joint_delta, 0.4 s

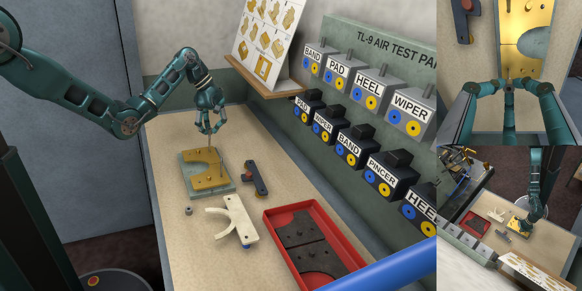R joints -51 34 88 -34 -97 -131, 440 346 144, 0 0 -100, -99 17 0, 17, tips 0 -17 152, 14 8 152, -15 8 151. Torso joints 749. Base. Camera 519 -482 655, -5 82 -57, 100 7 1

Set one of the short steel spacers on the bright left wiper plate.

R500496494501509506485t500507497i492495496m508495496 B500500500
